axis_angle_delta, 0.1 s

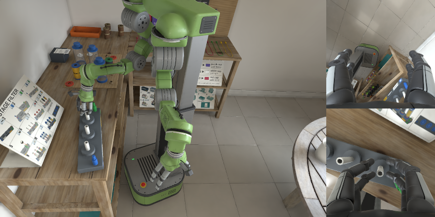R 438 -70 121, 29 5 -96, 16 -99 0, 26, tips 19 -21 147, 18 21 146, -18 21 147, -18 -21 147. L 180 511 222, 0 0 -100, 98 20 0, 126, tips 18 74 147, 18 -74 147, -18 -74 147, -18 74 147. Base. Camera 431 861 965, -35 -65 -68, -91 41 8

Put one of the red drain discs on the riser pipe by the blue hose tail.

right position: 1.1 -2.0 2.1; rotation: -0.35 0.93 0.13 4.0; gripper: 4.8; thumb: 0.0 -1.3 0.0; index: 0.0 1.4 0.0; middle: 0.0 1.4 0.0; ring: 0.0 -1.4 0.0
left position: 0.0 0.0 0.0; rotation: -0.02 -1.00 -0.01 0.1
base: 0.0 0.0 0.0
